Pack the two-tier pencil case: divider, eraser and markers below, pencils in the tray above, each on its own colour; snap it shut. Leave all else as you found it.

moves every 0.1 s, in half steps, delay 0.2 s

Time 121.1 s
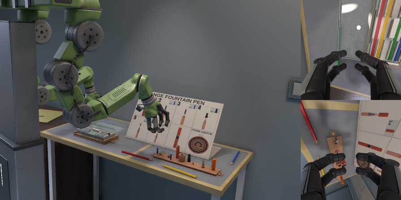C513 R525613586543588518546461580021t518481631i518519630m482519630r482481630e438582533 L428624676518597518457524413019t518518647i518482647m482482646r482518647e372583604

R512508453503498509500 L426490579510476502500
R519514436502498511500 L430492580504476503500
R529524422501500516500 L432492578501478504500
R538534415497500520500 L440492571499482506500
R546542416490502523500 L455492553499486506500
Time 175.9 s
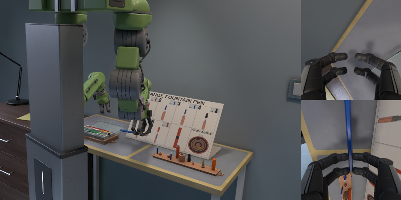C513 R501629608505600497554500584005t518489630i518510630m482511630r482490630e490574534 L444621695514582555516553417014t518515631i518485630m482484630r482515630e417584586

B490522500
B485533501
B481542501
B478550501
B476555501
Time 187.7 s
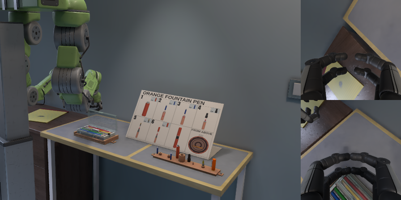C513 R426617673488584554598500521000t518493630i518506630m482506630r482494631e431576563 L385621716514582555517553417014t518515631i518485630m482484630r482515630e358584608

R484498465498500502500r500502498
R486504449496500501500
R489508431492500499500
R506518424485500495500
R525530423481500495500
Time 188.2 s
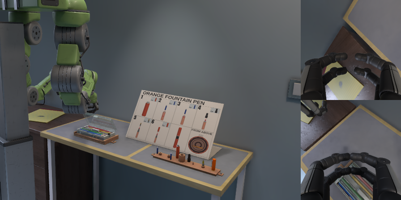C513 R422617663488585552598501521000t518493630i518506630m482506630r482493631e431577553 L385621716514582555517553417014t518515631i518485630m482484630r482515630e358584608

R534536431478500496500
R537540437478500496500
R531544446480500497500
R523546457484500497500
R512540474490500496500
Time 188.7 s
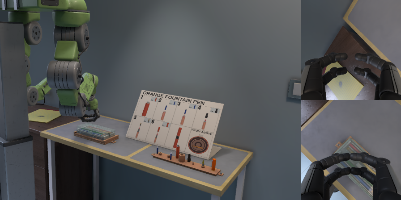C513 R429626644492593536598500521000t518493630i518506630m482506630r482493630e431576544 L385621716514582555517553417014t518515631i518485630m482484630r482515630e358584608

R506532487
R503526494
R503530494
hold
R501526494
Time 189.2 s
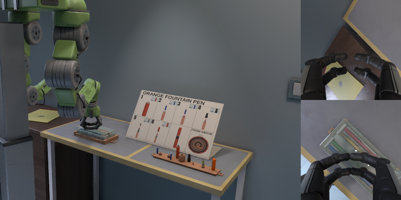C513 R431633640494595531598500521000t518493630i518506630m482506628r482493628e431577544 L384621716514582555517553417014t518515631i518485630m482484630r482515630e358584608

hold
hold
R501504494t500501500i500498500m500499503r500502503 Lt500503500i500497500m500498500r500503500
R503484496t500488510i500511510m500512513r500489513 Lt500508500i500491500m500492500r500508500
R510458504504502501500t500460519i500543520m500544522r500457522 Lt500513501i500486500m500487500r500513500
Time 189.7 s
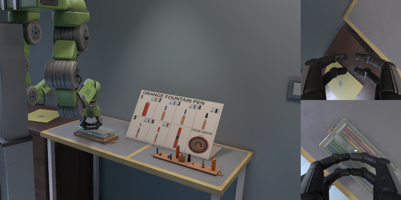C513 R431633640494595530598500521000t518493630i518506630m482506627r482493627e431576544 L384621716514582555517553417014t518515631i518485630m482484630r482515630e358584608

R516440513508504499500t500443515i500560515m500560516r500440516 Lt500515503i500483504m500483504r500517504
R532440528515510496500t500453505i500554504m500554505r500446505 Lt500514507i500486509m500486509r500514509
R548446542521514495500t500475498m500531497r500469497 Lt500515514i500484515m500483515r500517515
R559454550521518493500t500488497i500513497m500512497 Lt500518512i500482511m500482511r500518511
R564458553521518493500e504510525 Lt500519507i500483506m500483506r500517506e500498500
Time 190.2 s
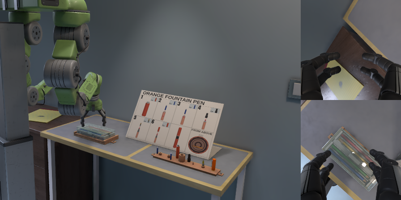C513 R437621644497593537599497516117t518434649i518567649m482569649r482432649e431574545 L385621716514582555517553417055t518536637i518464638m482465638r482535638e358584608

R561454549517518493500t500496499r500499499 Lt500518502i500482502m500482502r500518502
R554452539511516492500t500499500m500499500r500501500 Lt500517499i500482500m500482500r500518500
R542460527507512493500m500499500 Lt500514500i500482500m500482500r500518500
R530472517505508495500t500501500
R513486506 Lt500505501
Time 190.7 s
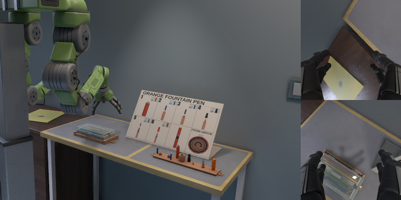C513 R453609657509586550600490500126t518425646i518574647m482574647r482426647e433575553 L385621716514582555517553417114t518565647i518435647m482435647r482565647e358584608

Lt500505499
Lt500502499
hold
R500500498
hold
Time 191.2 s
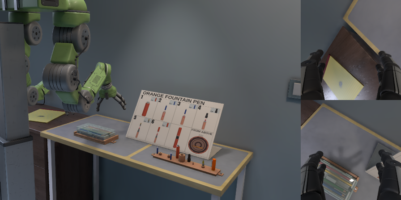C513 R456606659511585551599489497126t518426646i518574647m482574647r482426647e433574555 L385621716514582555517553417126t518574647i518426647m482426647r482574647e358584608

hold
hold
hold
hold
hold
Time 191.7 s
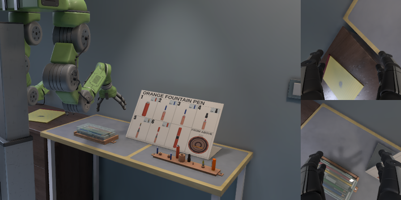C513 R456607659511585551599489497126t518426646i518574647m482574647r482426647e433574555 L385621716514582555517553417126t518574647i518426647m482426647r482574647e358584608

hold
hold
hold
hold
hold
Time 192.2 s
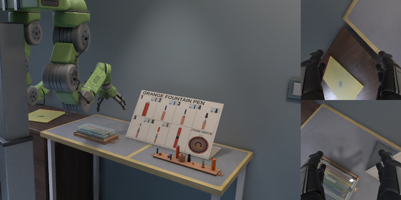C513 R456607659511585551599489497126t518426646i518574647m482574647r482426647e433574555 L385621716514582555517553417126t518574647i518426647m482426647r482574647e358584608

done
